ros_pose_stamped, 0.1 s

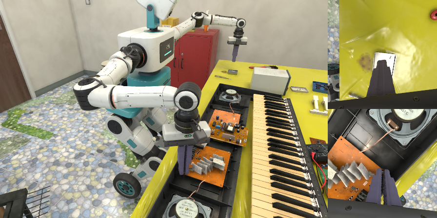R 400 -532 36, 0 0 -100, -88 -48 0, 6. L 459 602 92, 0 0 -100, 97 26 0, 0. Base. Camera 506 -974 516, -32 81 -50, 93 36 0
right_pose: {position: {x: 0.4003, y: -0.5317, z: 0.0356}, orientation: {x: -0.861, y: 0.509, z: -0.001, w: 0.002}}
right_gripper: {position: 0.0056}
left_pose: {position: {x: 0.4595, y: 0.6016, z: 0.0918}, orientation: {x: -0.609, y: -0.793, z: 0.002, w: 0.001}}
left_gripper: {position: 0.0000}
base: {forward: 0.0000, left: 0.0000, turn_left: 0.000}

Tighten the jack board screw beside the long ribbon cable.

right_pose: {position: {x: 0.3994, y: -0.5321, z: 0.0366}, orientation: {x: -0.861, y: 0.508, z: -0.001, w: 0.002}}
right_gripper: {position: 0.0206}
left_pose: {position: {x: 0.4595, y: 0.6014, z: 0.0920}, orientation: {x: -0.609, y: -0.793, z: 0.002, w: 0.001}}
